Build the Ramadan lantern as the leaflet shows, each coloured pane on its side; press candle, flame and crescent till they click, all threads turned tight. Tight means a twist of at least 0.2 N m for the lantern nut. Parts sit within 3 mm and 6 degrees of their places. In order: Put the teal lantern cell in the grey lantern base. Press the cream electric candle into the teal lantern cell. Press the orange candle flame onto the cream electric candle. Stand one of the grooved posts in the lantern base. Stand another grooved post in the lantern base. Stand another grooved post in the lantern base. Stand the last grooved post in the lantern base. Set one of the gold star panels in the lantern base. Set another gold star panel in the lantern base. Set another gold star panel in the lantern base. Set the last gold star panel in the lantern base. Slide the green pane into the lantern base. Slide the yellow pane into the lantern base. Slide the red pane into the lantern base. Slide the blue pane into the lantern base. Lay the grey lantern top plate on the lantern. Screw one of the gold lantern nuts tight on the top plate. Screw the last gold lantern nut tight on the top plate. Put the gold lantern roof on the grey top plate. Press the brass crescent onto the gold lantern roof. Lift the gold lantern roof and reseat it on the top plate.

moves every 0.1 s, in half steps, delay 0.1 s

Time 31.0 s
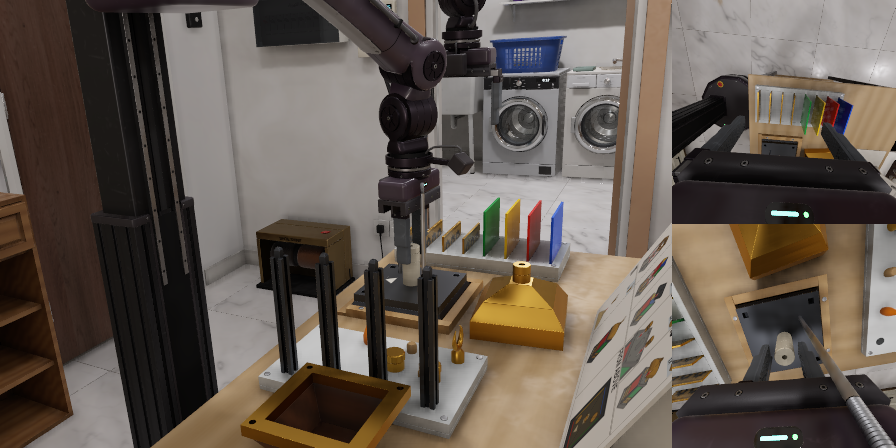C517 R526581468500600500443500418040e480469428 L556541526500600500588500453110e538438589

R481428469
R470444448
R459468429501500502497
R454496413
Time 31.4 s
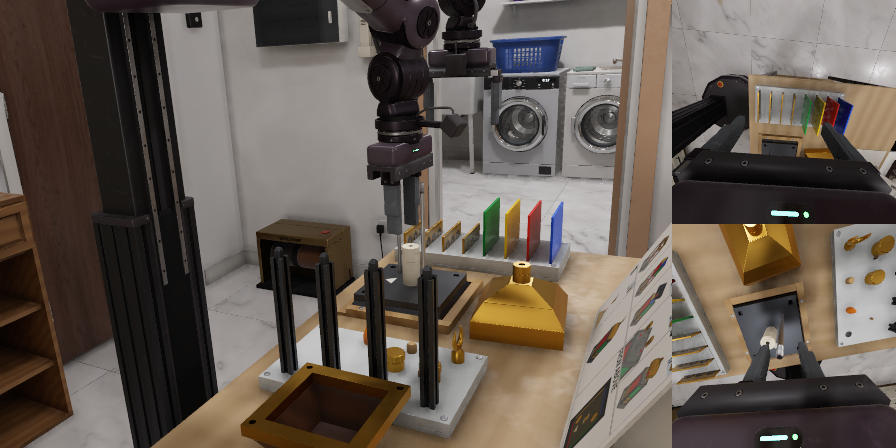C517 R521568459501600500443500418040e477461416 L556541526500600500588500453110e538438589

R452520410500500500492
R456538412
R461550419500500500495
R468558425e472514482
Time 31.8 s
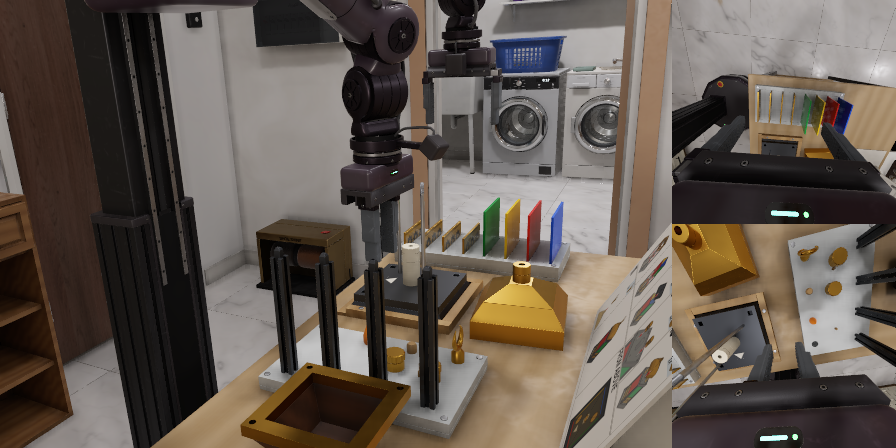C517 R512573440500600500443500418027e466459403 L556541526500600500588500453110e538438589

R474552439
R480540456
R488524473
R492508488
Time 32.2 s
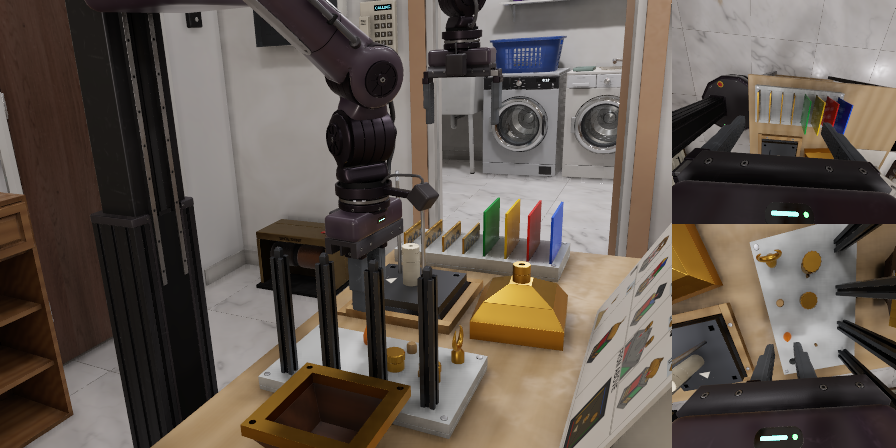C517 R507584428500600500443500418027e461463400 L556541526500600500588500453110e538438590

R497500497
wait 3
R498500501
hold
hold
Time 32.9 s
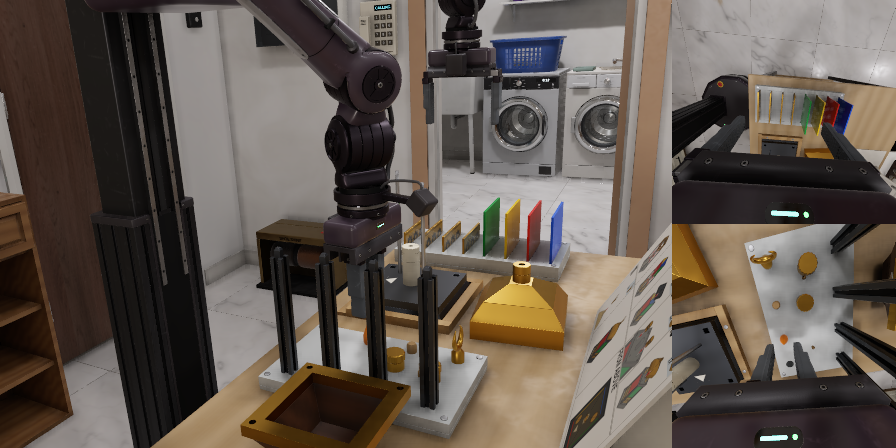C517 R507585427500600500443500418027e460463400 L556541526500600500588500453110e538438589

hold
R498520501
R496542502
R496550502
R498546501
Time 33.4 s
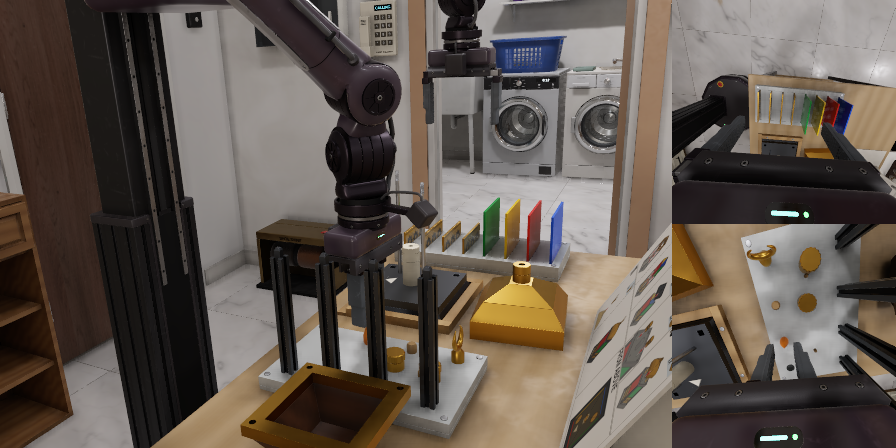C517 R507589427500600500443500418027e461466402 L556541526500600500588500453110e538438589

R498528501
hold
hold
R497498499500500500473
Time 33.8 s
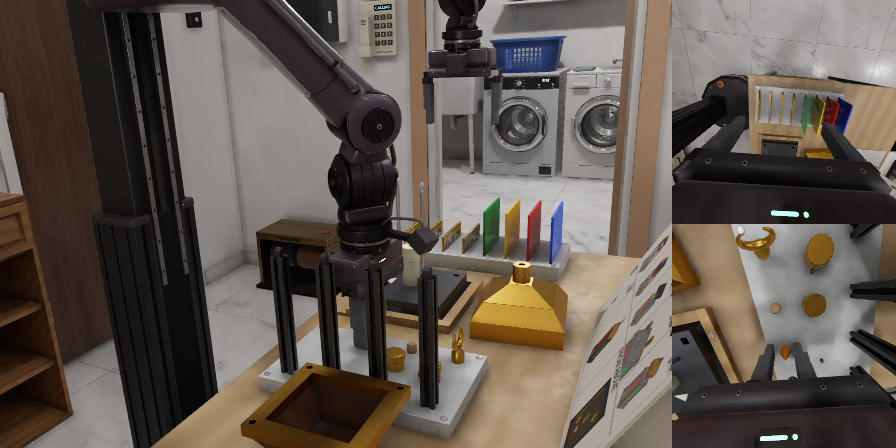C517 R507596427500600500443500418027e462471405 L556541526500600500588500453110e538438589

R497498499
hold
hold
hold
